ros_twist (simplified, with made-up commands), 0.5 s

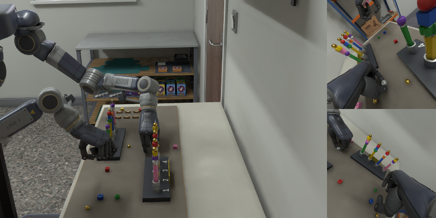R 423 -318 890, 0 0 -100, 100 1 0, 14, tips 17 26 106, 17 68 108, 7 44 74, -10 40 66, -21 39 59. L 547 -55 785, 0 0 -100, 0 100 0, 3, tips 15 -35 124, 15 -61 126, 7 -44 71, -10 -40 63, -21 -39 57. Base. Camera 631 -1271 1462, -1 92 -39, 100 0 -3

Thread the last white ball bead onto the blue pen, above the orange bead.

right_twist: {linear: {x: 0.000, y: 0.000, z: 0.000}, angular: {x: 0.00, y: 0.00, z: 0.00}}
right_gripper: {position: 0.014}
right_thumb: {thumb_x: 0.000, thumb_y: 0.000, thumb_z: 0.000}
right_index: {index_x: 0.000, index_y: 0.000, index_z: 0.000}
right_middle: {middle_x: 0.000, middle_y: 0.000, middle_z: 0.000}
right_ring: {ring_x: 0.000, ring_y: 0.000, ring_z: 0.000}
right_little: {little_x: 0.000, little_y: 0.000, little_z: 0.000}
left_twist: {linear: {x: -0.057, y: 0.035, z: 0.105}, angular: {x: 0.00, y: 0.00, z: 0.15}}
left_gripper: {position: 0.000}
left_thumb: {thumb_x: 0.000, thumb_y: 0.002, thumb_z: 0.001}
left_index: {index_x: 0.001, index_y: -0.003, index_z: 0.002}
left_middle: {middle_x: 0.000, middle_y: 0.000, middle_z: -0.002}
left_ring: {ring_x: 0.000, ring_y: -0.002, ring_z: -0.002}
left_little: {little_x: -0.001, little_y: -0.002, little_z: -0.002}
cmd_vel: {linear: {x: 0.000, y: 0.000}, angular: {z: 0.000}}
